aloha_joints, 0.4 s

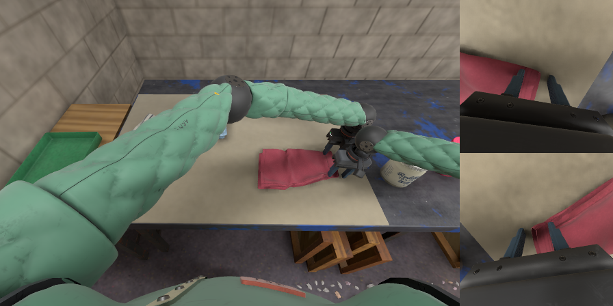R joints 51 76 -79 120 71 -67 49, 562 -433 839, 1 10 -100, 8 99 10, 47. L joints 79 -22 -109 56 88 -77 -104, 671 -445 839, 0 9 -100, -8 -99 -9, 47. Torso joints 770. Base. Head 0 52. Camera 137 -10 1522, 62 0 -79, 0 -100 -1
[1.371, -0.392, -1.908, 0.973, 1.534, -1.336, -1.812, 0.43, 0.897, 1.334, -1.379, 2.091, 1.246, -1.173, 0.863, 0.43, 0.770, 0.000, 0.000, 0.000, -0.001, 0.899]

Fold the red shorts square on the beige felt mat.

[1.368, -0.395, -1.912, 0.966, 1.534, -1.343, -1.814, 0.37, 0.896, 1.332, -1.380, 2.090, 1.246, -1.173, 0.863, 0.37, 0.769, 0.000, 0.000, 0.000, -0.001, 0.899]
